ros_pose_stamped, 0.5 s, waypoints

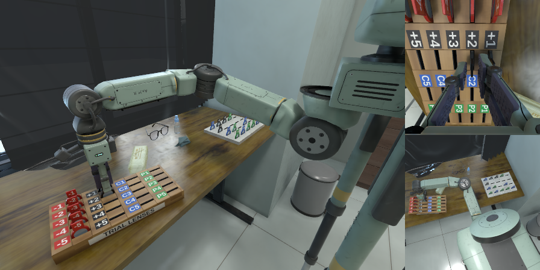R 703 317 76, 0 0 -100, 95 -32 0, 18. Base. Camera 237 523 451, 49 -75 -44, -83 -55 2
pose: {position: {x: 0.7031, y: 0.3174, z: 0.0755}, orientation: {x: 0.814, y: 0.581, z: 0.000, w: 0.000}}
gripper: {position: 0.0180}
base: {forward: 0.0000, left: 0.0000, turn_left: 0.000}

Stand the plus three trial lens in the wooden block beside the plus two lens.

pose: {position: {x: 0.7030, y: 0.3064, z: 0.0957}, orientation: {x: 0.813, y: 0.582, z: 0.000, w: 0.000}}
